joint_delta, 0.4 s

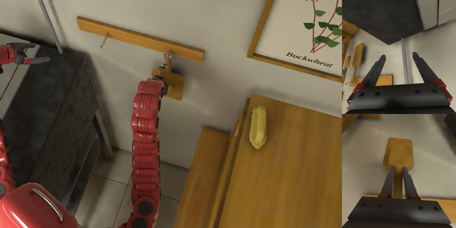R joints 20 30 -19 16 -11 -39 9, 785 -124 1410, 58 0 -81, 0 100 0, 23. L joints 46 33 -7 10 41 -35 -37, 760 376 1426, 63 -34 -70, 47 88 0, 77. Torso joints 886. Camera 65 -344 2834, 39 10 -92, 29 -96 2

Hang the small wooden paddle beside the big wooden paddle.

R513505497487514513511477 L502498498502498500502500 T502
